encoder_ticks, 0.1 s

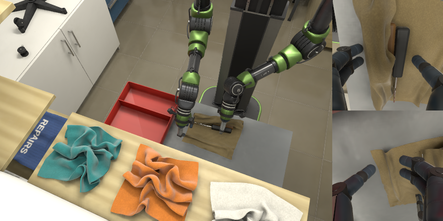R joints -10 -6 91 -9 -47 -156, 486 -146 75, 0 11 -99, -99 13 1, 38, tips 0 -28 146, 12 27 147, -12 27 147. L joints -44 -9 88 -36 -55 -118, 373 11 37, 1 0 -100, 100 6 1, 80, tips 0 49 145, 12 -47 147, -12 -47 147. Torso joints 796. Base. Camera 951 33 1183, -42 -24 -88, -38 92 -8
1931,1984,3088,1942,1513,275,38,0,-28,146,12,27,147,-12,27,147,1544,1943,3053,1642,1423,707,80,0,49,145,12,-47,147,-12,-47,147,796,0,0,2048

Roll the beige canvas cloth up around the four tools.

1931,1984,3088,1942,1513,275,38,0,-28,145,12,27,147,-12,27,147,1544,1934,3094,1655,1395,684,80,0,49,145,12,-48,147,-12,-48,147,796,0,0,2048
